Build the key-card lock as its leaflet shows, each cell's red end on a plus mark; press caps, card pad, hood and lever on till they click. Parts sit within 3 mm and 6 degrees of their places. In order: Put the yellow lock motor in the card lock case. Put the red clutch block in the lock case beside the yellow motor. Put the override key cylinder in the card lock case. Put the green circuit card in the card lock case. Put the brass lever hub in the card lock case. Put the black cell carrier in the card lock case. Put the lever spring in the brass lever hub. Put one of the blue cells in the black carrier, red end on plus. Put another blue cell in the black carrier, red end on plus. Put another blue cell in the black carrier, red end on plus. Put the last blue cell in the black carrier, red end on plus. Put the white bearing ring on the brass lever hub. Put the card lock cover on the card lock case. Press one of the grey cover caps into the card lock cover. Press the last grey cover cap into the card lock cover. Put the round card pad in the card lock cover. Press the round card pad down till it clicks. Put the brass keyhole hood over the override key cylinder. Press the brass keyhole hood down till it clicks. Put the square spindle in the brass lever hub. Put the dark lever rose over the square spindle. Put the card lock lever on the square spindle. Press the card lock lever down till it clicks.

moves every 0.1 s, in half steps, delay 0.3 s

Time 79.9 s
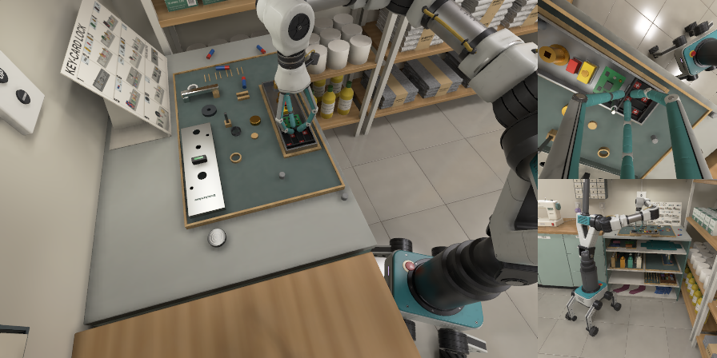C557 R512643384504600497528495404014t500487699i511507699m489507699e582581436

R401468506503514503500
R388482508504516504500e432484441
R384496509504516504500
R386506508503516506500
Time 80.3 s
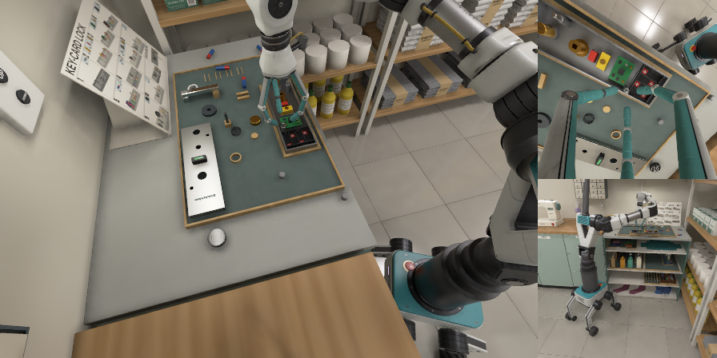C557 R502633385504600497523496403043t500472699i524514699m476514699e577577431

R394524508503514506500
R408542508503512506500
R432552506504510504500
R460552503
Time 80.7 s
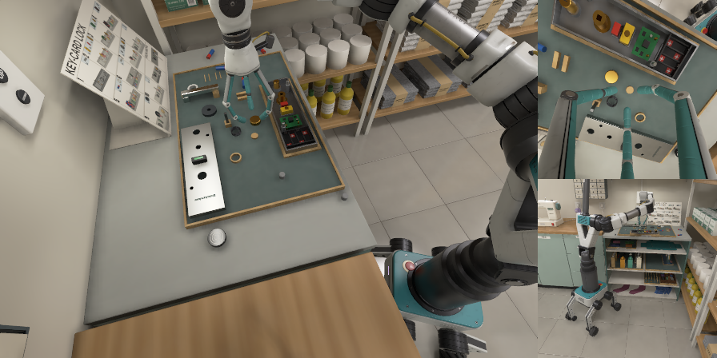C557 R483632386503600498515498401044t500471699i524514699m475514699e564575419

R483538500
R497520497
hold
hold
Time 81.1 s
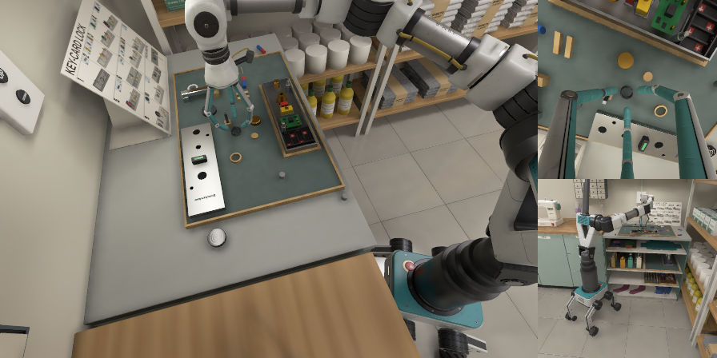C557 R469642388501600500508500400044t500471699i524514699m475514699e555579411

hold
R503508497
R503520497
R503524497
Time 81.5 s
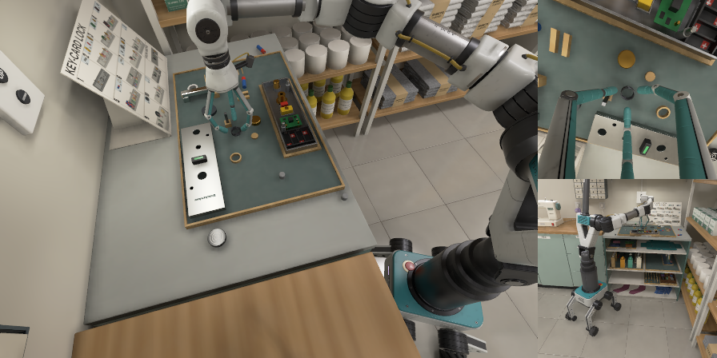C557 R469643388501600500508500400044t500471699i524514699m475514699e555580411

R501520499
R503510497
hold
hold
